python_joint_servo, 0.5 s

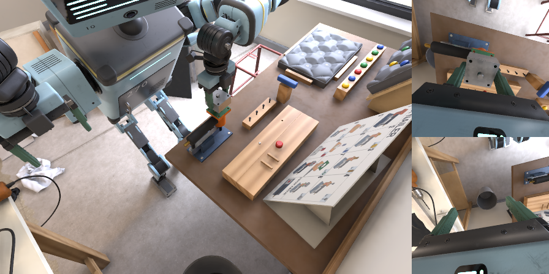R joints 38 132 24 113 -39 97 -147, 340 -344 363, 0 0 -100, 0 100 0, 110. L joints 146 29 -94 117 113 -87 87, 395 79 193, 0 -1 -100, 0 100 -1, 60. Torso joints 346. Base. Camera 787 -312 768, -45 37 -82, 71 69 -8
right.servo_j([0.660, 2.303, 0.421, 1.964, -0.686, 1.690, -2.569])
right.gripper.move(0.110)
left.servo_j([2.542, 0.504, -1.635, 2.050, 1.971, -1.523, 1.522])
left.gripper.move(0.060)
torso.move(0.346)
base.move(0.000, 0.000, 0.000)

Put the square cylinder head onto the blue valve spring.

right.servo_j([0.662, 2.303, 0.422, 1.962, -0.685, 1.692, -2.569])
left.servo_j([2.539, 0.503, -1.669, 2.068, 1.950, -1.488, 1.528])
left.gripper.move(0.050)
torso.move(0.345)
